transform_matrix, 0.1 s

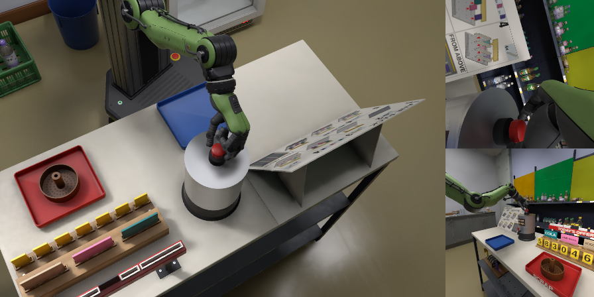R 652 -453 1113, 2 -55 -83, 100 1 1, 22, tips 15 21 124, 15 73 125, 7 44 70, -10 41 62. Base. Camera 918 -890 2058, -24 41 -88, 76 64 9
matrix: -0.001 1.000 0.015 0.652 0.832 0.009 -0.555 -0.453 -0.555 0.012 -0.832 1.113; gripper: 0.022; thumb: 0.015 0.021 0.124; index: 0.015 0.073 0.125; middle: 0.007 0.044 0.070; ring: -0.010 0.041 0.062
base: 0.000 0.000 0.000

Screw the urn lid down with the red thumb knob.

matrix: -0.156 0.972 0.174 0.651 0.668 0.233 -0.707 -0.454 -0.728 0.006 -0.686 1.113; gripper: 0.023; thumb: 0.015 0.022 0.124; index: 0.015 0.072 0.125; middle: 0.006 0.043 0.073; ring: -0.010 0.040 0.064
